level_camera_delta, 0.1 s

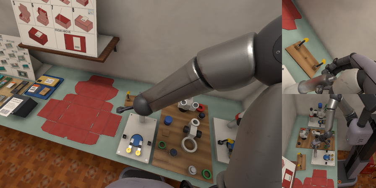R 7 484 283, 0 100 0, 9 0 100, 19, tips 12 23 105, 20 55 105, 5 55 105, -8 35 49. Base. Camera 682, 0 81 59, 100 0 0

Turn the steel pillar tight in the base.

R500499500500439500504t500497500i501502500m500503500r500500500 B500500500
